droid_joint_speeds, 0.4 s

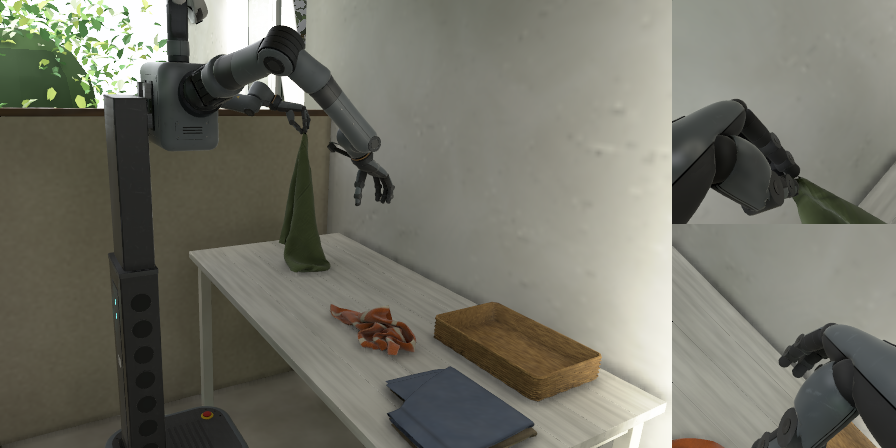R joints 112 97 -148 103 -68 13 173, 516 -365 1188, -1 1 -100, 98 20 -1, 79, tips 17 -1 124, 28 94 125, 6 94 125, -17 94 121. L joints 22 87 -32 129 34 -33 56, 589 224 1336, 39 -15 -91, -85 31 -42, 0, tips 15 -35 123, 24 -49 124, 6 -49 125, -13 -48 121. Torso joints 940. Base. Camera -393 -1690 1548, 50 83 -27, 86 -50 4

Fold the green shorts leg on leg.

[0.00, 0.00, 0.00, 0.00, 0.00, 0.00, 0.00, 0.18, 0.000, 0.000, 0.000, 0.000, 0.000, 0.000, 0.000, 0.000, 0.000, 0.000, 0.000, 0.000, 0.00, 0.00, 0.00, 0.00, 0.00, 0.00, 0.00, 1.00, 0.000, 0.000, 0.000, 0.000, 0.000, 0.000, 0.000, 0.000, 0.000, 0.000, 0.000, 0.000, 0.000, 0.000, 0.000, 0.000]
